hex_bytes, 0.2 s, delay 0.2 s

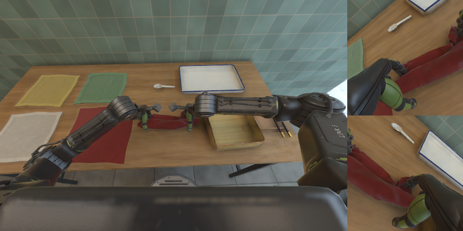R 71 537 310, -6 98 -20, -3 20 98, 82, tips 15 -1 124, 23 95 125, 6 98 125, -10 41 66, -21 40 59. L -128 539 303, 10 98 -20, 3 -20 -98, 67, tips 15 -7 124, 23 -89 125, 6 -90 125, -10 -40 66, -22 -39 60. Base. Head 0 57. Camera 576, 0 84 54, 100 0 0

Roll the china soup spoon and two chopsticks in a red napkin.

8028167E87A07F27FA2AB8008008008008008007FF7EE7FD80080080080080080080B7F27DC85E80180753C80080080080080080080080C805800800800800800800800800800800800
